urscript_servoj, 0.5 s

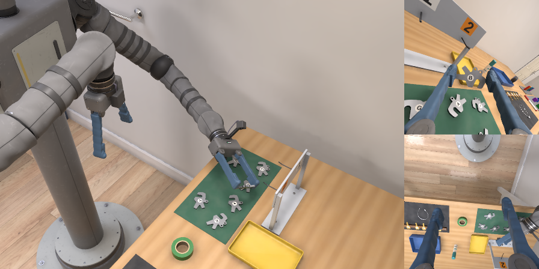R joints 100 37 -79 121 -118 125 -142, 399 -115 292, 0 0 -100, -7 100 0, 124. L joints 39 26 -52 77 -79 9 -32, 728 33 95, 73 -68 -11, -55 -68 49, 64. Camera 879 -654 965, -28 66 -70, 92 40 1
servoj([1.7455, 0.6489, -1.3810, 2.1046, -2.0575, 2.1758, -2.4782]) # right
rq_move(0) # right
servoj([0.6740, 0.4556, -0.9086, 1.3484, -1.3753, 0.1516, -0.5550]) # left
rq_move(124) # left

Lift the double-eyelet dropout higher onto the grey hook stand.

servoj([0.7800, 0.4811, -1.2458, 1.4605, -0.7321, -0.5922, -0.4759]) # left
rq_move(135) # left
